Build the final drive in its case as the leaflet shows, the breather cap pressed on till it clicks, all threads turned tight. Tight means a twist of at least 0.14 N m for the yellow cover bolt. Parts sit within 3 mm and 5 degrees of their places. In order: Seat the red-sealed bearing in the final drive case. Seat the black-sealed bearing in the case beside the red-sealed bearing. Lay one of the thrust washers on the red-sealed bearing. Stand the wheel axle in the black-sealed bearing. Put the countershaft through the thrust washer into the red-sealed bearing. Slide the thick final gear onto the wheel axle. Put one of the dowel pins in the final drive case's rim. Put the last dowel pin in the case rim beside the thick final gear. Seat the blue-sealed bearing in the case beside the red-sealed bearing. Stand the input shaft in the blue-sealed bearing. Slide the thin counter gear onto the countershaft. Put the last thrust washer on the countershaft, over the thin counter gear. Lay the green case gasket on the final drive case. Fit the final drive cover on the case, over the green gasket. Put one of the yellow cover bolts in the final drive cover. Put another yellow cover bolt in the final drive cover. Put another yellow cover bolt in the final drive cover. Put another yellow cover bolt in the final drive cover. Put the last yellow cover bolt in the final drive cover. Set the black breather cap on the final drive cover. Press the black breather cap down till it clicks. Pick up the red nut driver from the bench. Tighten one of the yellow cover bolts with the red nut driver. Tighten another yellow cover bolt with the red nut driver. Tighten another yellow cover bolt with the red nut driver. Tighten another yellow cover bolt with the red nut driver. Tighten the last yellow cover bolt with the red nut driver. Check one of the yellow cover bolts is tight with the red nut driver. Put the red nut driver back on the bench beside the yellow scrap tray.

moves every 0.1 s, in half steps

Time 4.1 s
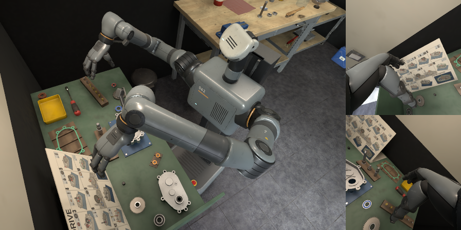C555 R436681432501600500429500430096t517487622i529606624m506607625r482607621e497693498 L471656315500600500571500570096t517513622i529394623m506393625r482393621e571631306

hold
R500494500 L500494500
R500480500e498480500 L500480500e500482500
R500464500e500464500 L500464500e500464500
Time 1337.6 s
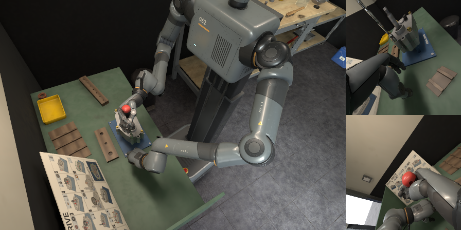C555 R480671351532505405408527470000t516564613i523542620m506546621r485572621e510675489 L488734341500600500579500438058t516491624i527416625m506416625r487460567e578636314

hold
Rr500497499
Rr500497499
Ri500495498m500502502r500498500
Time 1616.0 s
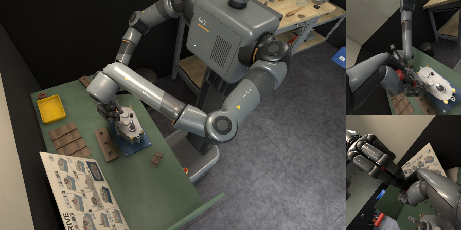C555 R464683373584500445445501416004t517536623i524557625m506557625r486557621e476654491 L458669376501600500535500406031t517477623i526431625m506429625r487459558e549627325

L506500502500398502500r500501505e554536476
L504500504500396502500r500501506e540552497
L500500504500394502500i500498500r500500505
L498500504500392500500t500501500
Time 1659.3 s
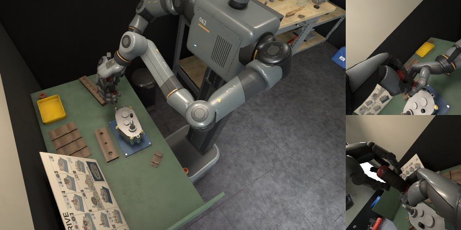C555 R458683396576500435435500424005t517536623i524558624m506557624r486558621e483647509 L453668400500600500595500531027t517476623i525432625m506431624r487460567e539639343

L500502500500578500500t500499500i500501500m500501500
L502500498502594500500t500498500i500501500m500501500e526476448
L502500496502598500500t500493499i500503499m500503499r500500498
L500500496502598500500t500488497i500506498m500505498r500500497
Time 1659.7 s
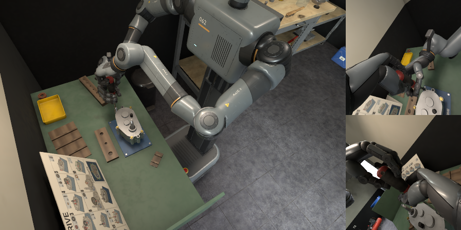C555 R458683396576500435435500424005t517536623i524558624m506557624r486558621e483647509 L454668400500600500594499467026t517475624i525432625m506432625r487459566e544634334

L498500500502596500500t500489497i500505499
L498500500502596500500m500506498r500500497
L500498500500598500500t501493499i500504500m500504499
L500498500500598500500t500498500i500501500m500502500r500500501
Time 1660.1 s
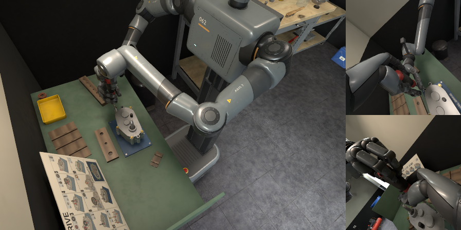C555 R458683396576500435435500424005t517536623i524558624m506557624r486558621e483647509 L454668400500600499549499413026t517474623i525433625m506432624r487459562e540626334

L500498500502592498500t500501500i500500499m500499500
L500498502502558498500t500501500i500498500
L500500504502516500500t500501500i500498500m500498500
L502500500500462500500t500502500i500497500m500497500
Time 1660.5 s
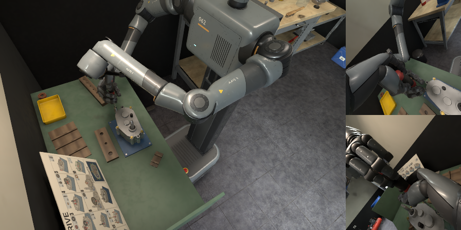C555 R457683396576500435435501424005t517536623i524558624m506557624r486558621e483647509 L453668400500600500508500400029t517476624i526431625m506430625r487459564e533624342

L504500496498416500500t500506500i501495500m500494500
L506500498500398500500t500505500i500495500r500500501e552540454
L504500502502396500500i500496500r500500502e544552475
L500500504502394500500
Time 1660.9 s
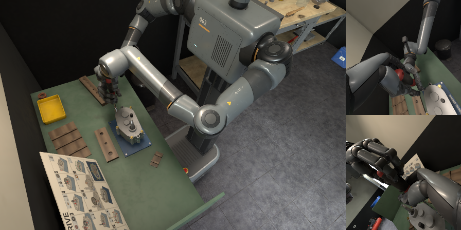C555 R458683396576500435435500424005t517536623i524558624m506557624r486558621e483647509 L454669399501600500570499428039t517481624i526426624m506425625r487460565e543631333

L498500506500392502500r500500502
L498500504498390502500i500499500
L500498502500392502500t500497500i500501500m500502500
L500498500500428502500t500495500i499507500m500507500e480508533
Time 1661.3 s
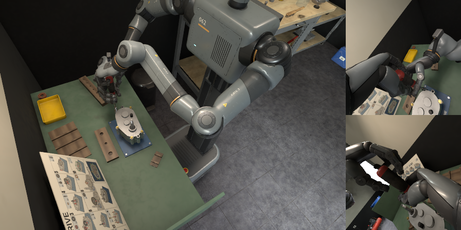C555 R458683396576500435435500424005t517536623i524558624m506557624r486558621e483647509 L454669400501600501600499491040t517482624i526425624m506424625r487460567e543638338

Lt500495500i499510500m500507500
Lt500496500i500504500
L500500498500502500500t500496500i500504500m500505500
L500500500500504500500t500496500i500500501
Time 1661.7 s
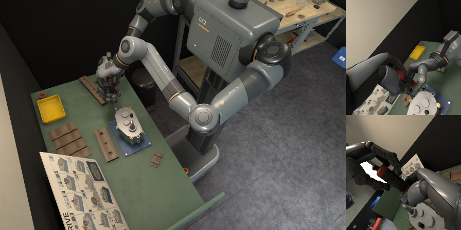C555 R458683396576500435435500424005t517536623i524558624m506557624r486558621e483647509 L453668400500600501599500512028t517476624i525432625m506432625r487459567e541637339

L502500500500508500500t500496500
L502500500500540500500t500496499i500502499m500502499
L500500500500580500500t500492498i500506498m500505498r500500497
L500500498500600500500t501488497i499508498m500506498
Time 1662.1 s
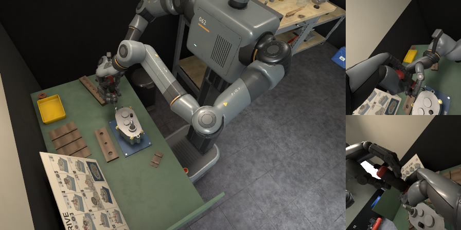C555 R458683396576500435435500424005t517536623i524558624m506557624r486558621e483647509 L454668400501600500598499481022t517473623i525434624m506435624r487459566e544635335

L500502496500604500500t501488497m500507498r500500497
L500500496502604500500r500500497
L500500498502604500500t501490498m500505499
L498502502502604500500t500495499i500502499m500502499r500500499
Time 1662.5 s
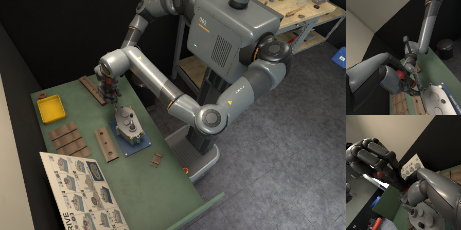C555 R458683396576500435435500424005t517536623i524558624m506557624r486558621e483647509 L454668399500600500557500418020t517472623i525435625m506436624r487459562e541627333

L498502500500604498500t500499500i500501500m500500499r500500502
L500500500502576498500t500500499i500499500m500499500
L502500502502534498500t500501500i500499500m500499500
L502502500500478500500t500501500i500498500m500499500
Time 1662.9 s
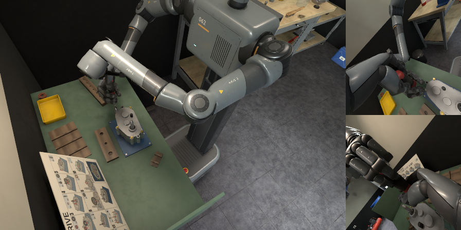C555 R457683396576500435435501424005t517536623i524558624m506557624r486558621e483647509 L453668400500600501507501400025t517475623i525433625m506434624r487459564e533624342

L502502498498426500500t500502500i500497500m500497500
L504502498500400500500t500508500i501491500m500491500r500500501e550528448
L504500500502396500500t500509500m500490500r500500502e547544467
L502500502502394500500t500505500i500495500m500494500
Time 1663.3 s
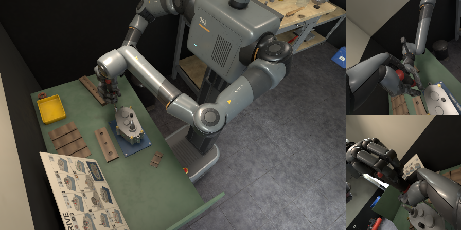C555 R458683396576500435435500424005t517536623i524558624m506557624r486558621e483647509 L454669399501600500566499424039t517481623i526426625m506426624r487459565e542630333

L498500504500392500500
L498498504498392502500r500500501
L500498504498390502500
L500498502500414502500t500495500i500505500m500505500e477514538
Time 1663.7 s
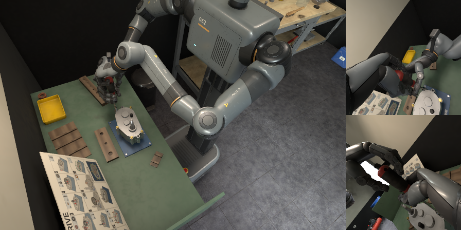C555 R458683396576500435435500424005t517536623i524558624m506557624r486558621e483647509 L454669400501600501600499496042t517482623i526424625m506424624r487459566e543637337

L500500500500460502500
Li499505500m500505500
Lt499496500i500505500m500505500
L500500500
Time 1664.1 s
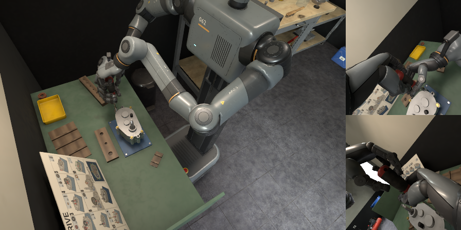C555 R458683396576500435435500424005t517536623i524558624m506557624r486558621e483647509 L454669400500600501599499513031t517478623i526430625m506430624r487459567e541637339

Lt500497500
Lm500501500
L500500500498526500500t501493499i500504499m500503499r500500498
L500498500500572500500t501488497i500506498m500505498r500500497
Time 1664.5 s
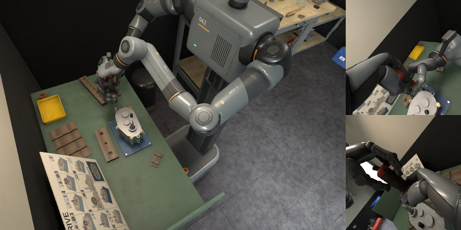C555 R458683396576500435435500424005t517536623i524558624m506557624r486558621e483647509 L453669400501600500600499506028t517476624i525432625m506431625r487459566e542636338

L500498498500602500500t501488497
L500498496502608500500t501488497i499507498m500507498r500500497
L500498498502606500500r500500497
L500498500502604500500
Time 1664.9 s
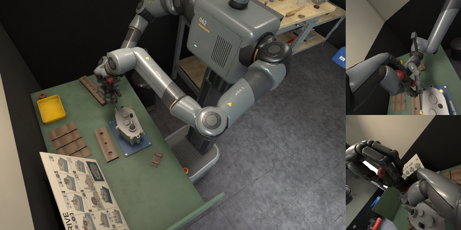C555 R458683396576500435435501424005t517536623i524558624m506557624r486558621e483647509 L454669400501600499575499434026t517475623i525433624m506432624r487459562e543629332

L498498502502604500500t500493499i500504500m500504499r500500499
L498498500502604500500t500499500i500501500m500500499r500500502
L500496500504586500500t500501500i500499500m500499500
L502496502502548500500t500501500i500498500m500498500
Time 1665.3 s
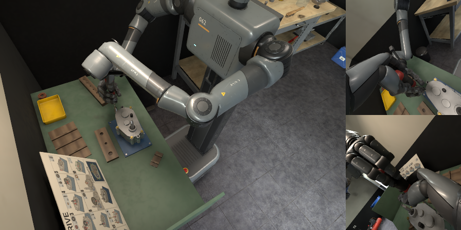C555 R458683396576500435435500424005t517536623i524558624m506557624r486558621e483647509 L453669400500600500512500401028t517476624i525432625m506431624r487459563e534624340

L502498500500496500500t500502500i500497500m500497500
L502500498500440500500t500502500i500497500m500497500
L502500498500406498500t500505500i501495500m500495500r500500501
L504500500500396500500t500504500i500495500r500500502e547538461
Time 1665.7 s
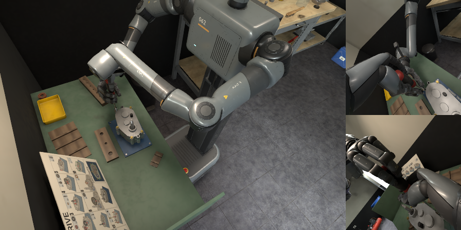C555 R458683396576500435435500424005t517536623i524558624m506557624r486558621e483647509 L453669400501600500544499410034t517479624i526429625m506427624r487459564e539626335

L502500502500394500500r500500503
L500500504502392502500
L498500504500392502500
L500498504500390502500
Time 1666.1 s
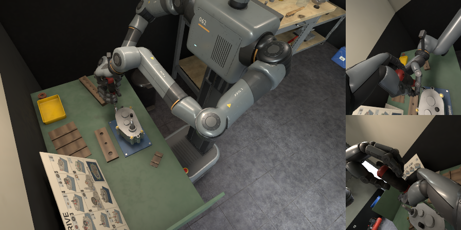C555 R458683396576500435435500424005t517536623i524558624m506557624r486558621e483647509 L454669400501600500595499469040t517482623i526425625m506425624r487459566e544634334

L500498502500404502500t500495500i500504500m500504500e477518542
L500500500498446502500t500494500i500505500m500509500
Li500505500m500505500
L500500500500502500500t500496500i500505500m500505500
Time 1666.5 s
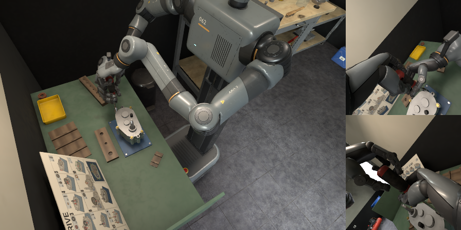C555 R458683396576500435435500424005t517536623i524558624m506557624r486558621e483647509 L453668400500600500599500514030t517477624i526429625m506431624r487459566e541637339

Lt499496500i500505500m500503500
L500500498500504500500
L500500500500518500500t500499500i500501500m500501500
L500500500500556500500t501495499i500502499m500502499r500500499
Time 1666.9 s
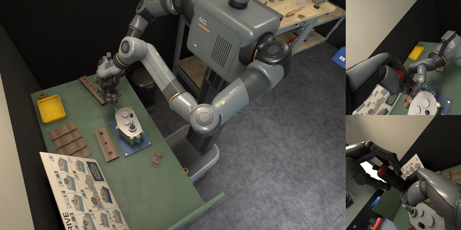C555 R458683396576500435435500424005t517536623i524558624m506557624r486558621e483647509 L453668400500600501600500506025t517474624i525433625m506433625r487459566e542636338

L502500498500590500500t501490498i500505499m500505499r500500497
L502500496500604500500t500489497i499506498m500506498
L500500496500606500500t500490497r500500497
L498502498502604500500t500491498i500505499m500507498r500500497
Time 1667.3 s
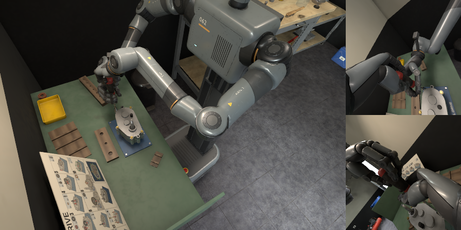C555 R458683396576500435435500424005t517536623i524558624m506557624r486558621e483647509 L454669400500600499579499438018t518470623i525437623m506434624r487459563e543629332

L498500500502602500500t500494499i500502500m500505499r500500498
L498500502502604498500t500499500i500499500m500502499r500500501
L500500500502596498500t500501500i500498500m500500499
L502500502502560498500t500502500i500497500m500499500
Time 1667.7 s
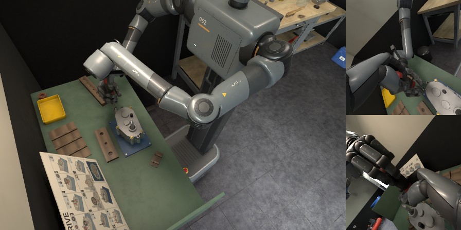C555 R458683396576500435435500424005t517536623i524558624m506557624r486558621e483647509 L454669400500600500515500401018t518470623i525437623m506433624r487459563e535624340

L502500502500512500500t500503500i500497500m500498500
L502500498498456500500t500503500i500497500m500497500
L502500496500412500500t499507500i501493501m500493500r500500501
L504500498502398500500t499508501i501492501m500492500r500500502e550536454
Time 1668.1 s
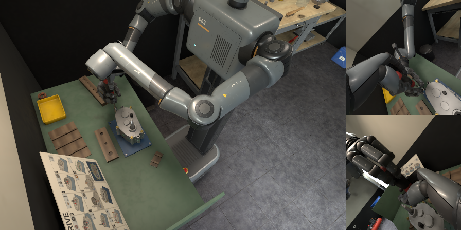C555 R458683396576500435435500424005t517536623i525558624m506557624r486558621e483647509 L453669400500600499539499408027t518474623i525433624m506429625r487459564e538625335

L504500500502396500500i501492501m500493500r500500502e540544475
L500500504500396500500t500504500m500497500r500500502
L498500506500396502500t500502500m500501500
L498500506498394502500m500502500
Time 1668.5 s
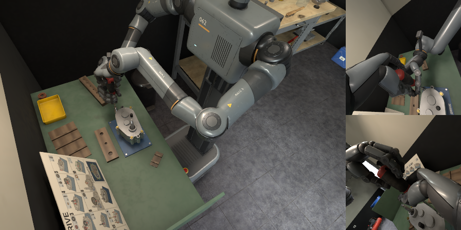C555 R458683396576500435435500424005t517536623i524558624m506557624r486558621e483647509 L454669400501600501593499462040t517481623i526425625m506423625r487459566e544633333

L500498502498394500500t500497500i500502500
L500498500500428502500t500495500i500505500m500505500
Lt500495500m500505500
Lt500496500i500505500m500505500
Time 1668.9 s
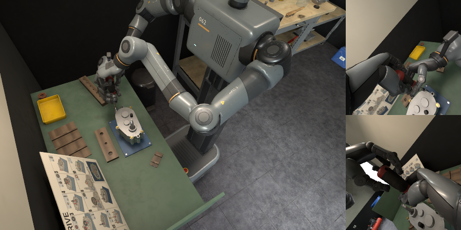C555 R458683396576500435435500424005t517536623i524558624m506557624r486558621e483647509 L454669400500600501599500513032t517477624i526429625m506428625r487459566e542638339

L500500498498502500500t500499500i500501500m500502500
L500500500498504500500t500496499i500503499m500502499
L500500502500508500500t500491498i500505499m500505498r500500497
L502500502500540500500
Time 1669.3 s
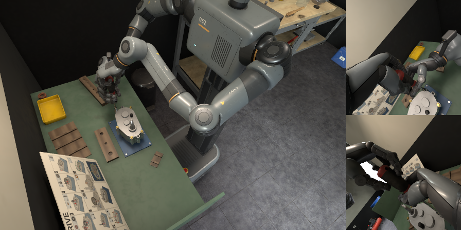C555 R458683396576500435435500424005t517536623i524558624m506557624r486558621e483647509 L453669400500600500600500510027t517475623i525432624m506430624r487459566e542637339

L502500500500580498500m500504499r500500497
L502500496502600498500t501491498m500505499r500500497
L500500494502606500500t501491498i500505499m500504499
L498500496502604502500t501491498m500505499r500500497
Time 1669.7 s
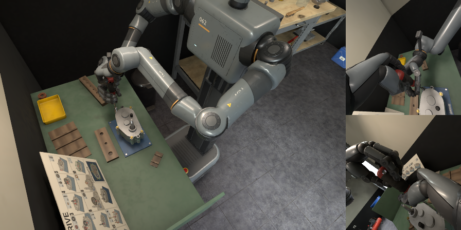C555 R458683396576500435435500424005t517536624i524558624m506557624r486558621e483647509 L454669400501600500583499445022t517471622i525434624m506432624r487459562e544631332

L498498500502602500500t500492498
L498498502502604498500t500496499i500502499m500502499r500500499
L498498502502604500500t500499500i500501500m500499500r500500502
L500498502502576500500t500501500i500499500r500500502
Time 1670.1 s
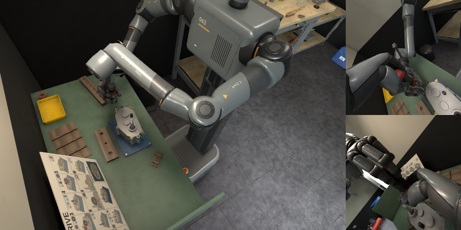C555 R458683396576500435435500424005t517536623i524558624m506557624r486558621e483647509 L453669400500600500521500402024t517473623i525433624m506431624r487459560e536625339

L502498502502534500500i500499500m500499500
L502500500500478500500t500501500i500498500m500498500
L502500498498426498500t500503500i500497500m500496500
L504500498500400498500t500506500i501494500m500494500r500500502e552532448
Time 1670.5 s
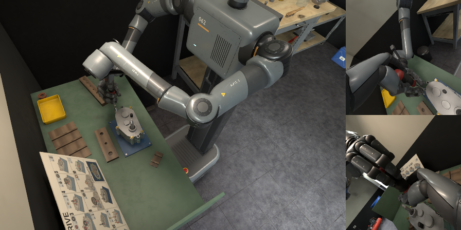C555 R458683396576500435435500424005t517536623i524558624m506557624r486558621e483647509 L453669400501600499532499405030t517475623i526430624m506428624r487459562e537625337

L504502500502396500500t500508500i501493500r500500503e549548466
L502500502500394502500t500505500i500496500m500498500r500500504
L500500504500392502500
L498500504500390502500
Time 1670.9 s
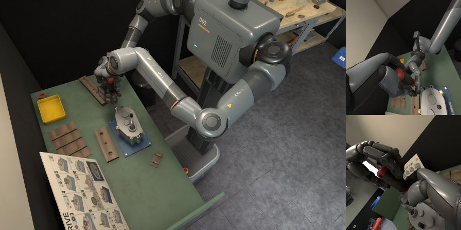C555 R458683396576500435435500424005t517536623i524558624m506557624r486558621e483647509 L454669400501600500590499456041t517482623i526424624m506424624r487459566e544634333

L500500504500390502500t500500501
L500498502498416502500t500494501i500505500m500505500r500500501e479514539
L500498500498460502500t500490500i499510500m500511500
Lt500496500i500501500m500502500
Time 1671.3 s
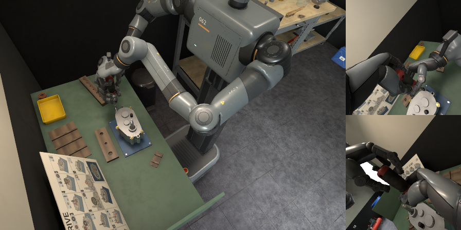C555 R458683396576500435435500424005t517536623i524558624m506557624r486558621e483647509 L454669400500600501599500513032t517477624i526429625m506428625r487459567e541638339

Lt500499500i500501500m500501500
Lt500499500i500501500m500501500
L500500500t501494499i500505500m500505499r500500499
Lt501488497i499507499m500507498r500500497
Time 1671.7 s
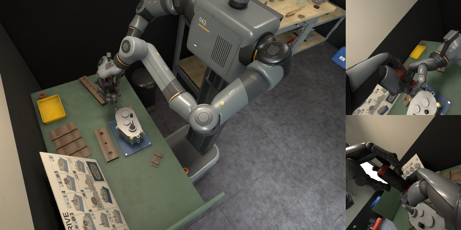C555 R458683396576500435435500424005t517536623i524558624m506557624r486558621e483647509 L454669400500600500599500514028t517476624i526430625m506431625r487459567e541638339

L500500502500526500500t501487497i499507499m500507498
L500500500500572500500t501487497i499507498m500507498r500500497
L500498496500602500500r500500497
L500498494502608500500r500500497
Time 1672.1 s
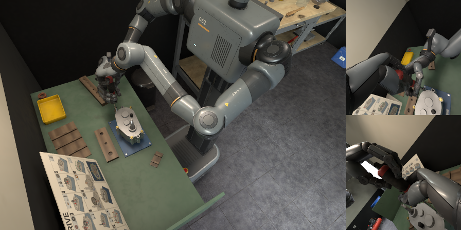C555 R458683396576500435435500424005t517536623i524558624m506557624r486558621e483647509 L454669400501600499595499469022t517472623i525434624m506433624r487459563e544634334

L498498496502606500500i500505499m500507498r500500497
L498498498502604500500r500500497
L498498502502604500500t500494499i500503500m500504499r500500499
L500498502502604500500t500499500i500501500m500501500r500500501
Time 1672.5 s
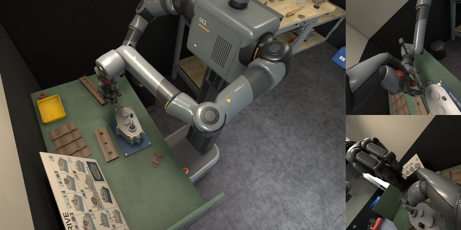C555 R458683396576500435435500424005t517536623i524558624m506557624r486558621e483647509 L454669399500600499545500411024t517473623i525433624m506433624r487459559e540626334

L500498502502586498500t500500499i500499500m500499500r500500502
L500498500502548498500t500500499m500499500
L502498500500496500500t500500499i500498499m500498499
L502500498498440500500t500501500i500498499m500498499
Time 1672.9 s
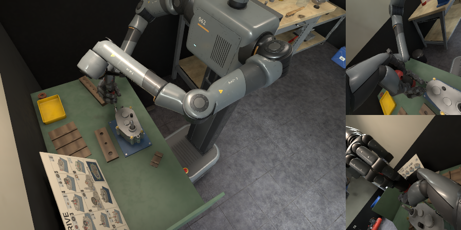C555 R457683396576500435435501424005t517536623i524558624m506557624r486558621e483647509 L453669400500600500511500401028t517475623i525432624m506430625r487459561e534624341

L504500498500406500500t500506500i501493500m500494499r500500502
L504500500502396500500t500507501i501493501m500494500r500500504e549540460
L502500502502394500500i500495501m500496501
L500500504500392502500r500500503e524544500
